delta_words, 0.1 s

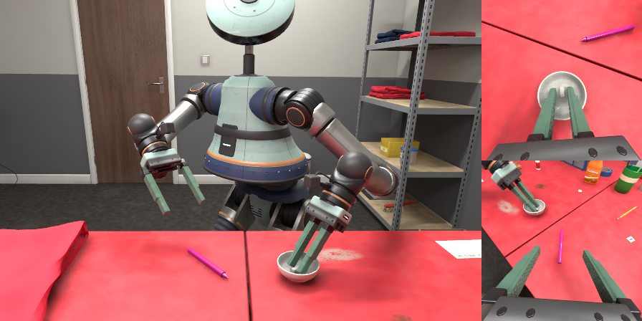R -124 292 673, 51 64 -57, -74 0 -67, 80. L 119 379 577, -52 80 -31, -51 0 86, 19. Camera 405, 0 27 96, 100 -1 0

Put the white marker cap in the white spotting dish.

R right 0 L right 4 up 18 away 3 open 8
